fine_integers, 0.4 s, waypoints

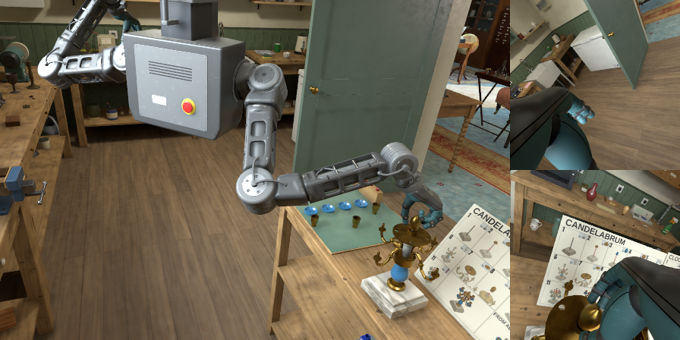R 19 -727 287, 10 6 -99, 35 -94 -2, 37, tips 15 21 124, 24 73 125, 7 73 125, -10 40 66. L 325 501 572, 0 0 -100, -100 0 0, 96, tips 15 12 123, 21 -106 124, 4 -106 125, -13 -107 122. Base. Camera -964 -666 861, 81 36 -46, 43 -90 6
1862,-72748,28658,-30504,-5501,-1670,3715,1511,2086,12434,2393,7297,12519,662,7304,12509,-995,3985,6592,32456,50085,57154,-22206,22218,21,9600,1503,1198,12309,2111,-10566,12424,400,-10619,12530,-1256,-10691,12154,0,0,0

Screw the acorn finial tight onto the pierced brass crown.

2065,-72700,28734,-30313,-7934,2,3696,1501,2098,12434,2392,7303,12517,658,7316,12464,-997,3984,6602,32483,50113,57195,-22206,22214,15,9600,1501,1195,12310,2112,-10563,12425,400,-10616,12531,-1257,-10692,12153,-2,2,1
